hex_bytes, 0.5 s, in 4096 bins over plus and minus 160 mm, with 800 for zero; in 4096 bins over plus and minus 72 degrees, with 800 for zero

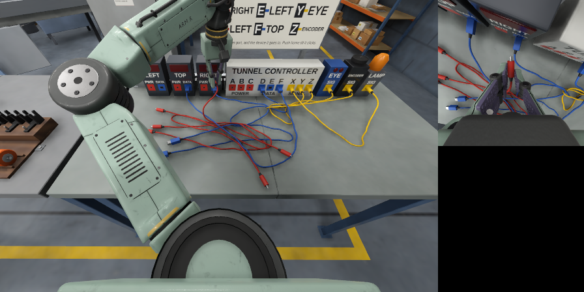R -14 306 549, -4 99 13, 95 0 32, 13. Base. Head 0 52. Camera 428, 0 78 62, 100 0 0

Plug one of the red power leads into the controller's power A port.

7A3B18A9C7CB7FC9BBFF9800800800800800
